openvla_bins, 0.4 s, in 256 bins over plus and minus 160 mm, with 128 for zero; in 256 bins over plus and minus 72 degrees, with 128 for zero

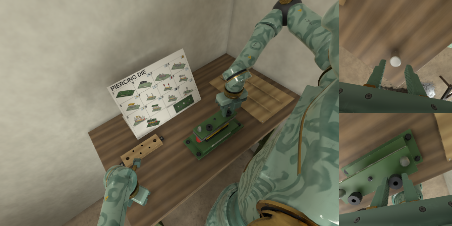R 252 -3 771, 12 60 79, 93 -34 12, 27. L -114 316 670, 12 60 79, 90 27 -35, 40. Base. Camera 779, -12 -60 -79

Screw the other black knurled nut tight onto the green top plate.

128 131 132 128 128 128 0 128 128 128 128 128 128 93 128 128 128
